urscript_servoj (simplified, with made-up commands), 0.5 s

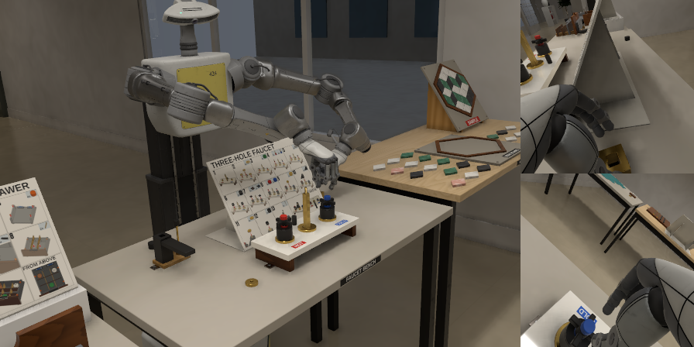R joints 85 31 -96 104 42 -65 95, 653 58 177, 0 0 -100, 98 22 0, 15, tips 15 29 134, 17 72 135, 7 47 80, -11 43 71. L joints 29 72 -60 95 -57 59 117, 409 293 66, -41 -12 -90, -27 96 0, 54, tips 13 -16 134, 25 -86 135, 7 -86 135, -11 -44 71. Torso joints 807. Base. Camera 1693 -1121 717, -72 63 -30, 67 74 -6
right: servoj([1.4792, 0.5472, -1.6733, 1.8205, 0.7330, -1.1317, 1.6637])
right: rq_move(219)
right: set_thumb([0.015, 0.029, 0.134])
right: set_index([0.017, 0.072, 0.135])
right: set_middle([0.007, 0.047, 0.080])
right: set_ring([-0.011, 0.043, 0.071])
left: servoj([0.5043, 1.2644, -1.0438, 1.6501, -0.9998, 1.0267, 2.0367])
left: rq_move(123)
left: set_thumb([0.013, -0.016, 0.134])
left: set_index([0.025, -0.086, 0.135])
left: set_middle([0.007, -0.086, 0.135])
left: set_ring([-0.011, -0.044, 0.071])
set_torso([0.807])
set_base([0.000, 0.000, 0.0000])

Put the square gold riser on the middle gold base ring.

right: servoj([1.5180, 0.8777, -1.6867, 2.0983, 0.7746, -0.9360, 1.3980])
right: set_thumb([0.015, 0.028, 0.134])
right: set_index([0.016, 0.073, 0.135])
left: servoj([0.4804, 1.2022, -1.0658, 1.5743, -1.0199, 1.0040, 1.9836])
left: set_thumb([0.013, -0.015, 0.134])
left: set_ring([-0.011, -0.044, 0.072])
set_base([0.000, 0.000, -0.0001])
